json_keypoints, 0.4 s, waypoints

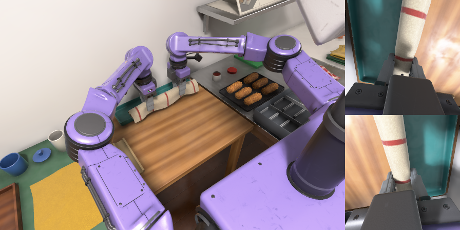R 613 -94 866, 5 0 -100, 100 5 5, 34. L 606 62 866, 5 0 -100, -100 -5 -5, 33. Base. Camera 21 253 1399, 63 -32 -71, -52 -85 -7
{"right": {"points": [607.3, -94.5, 986.3, 586.3, -95.4, 865.1, 639.9, -92.6, 867.7]}, "left": {"points": [599.8, 62.2, 985.9, 579.0, 61.1, 864.8, 632.4, 63.5, 867.4]}, "base": [0.0, 0.0, 0.000]}

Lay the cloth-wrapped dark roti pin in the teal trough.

{"right": {"points": [663.5, -83.4, 984.9, 654.2, -83.9, 863.2, 697.7, -81.6, 867.8]}, "left": {"points": [656.5, 72.2, 984.7, 647.3, 71.6, 863.1, 690.5, 73.5, 867.6]}}
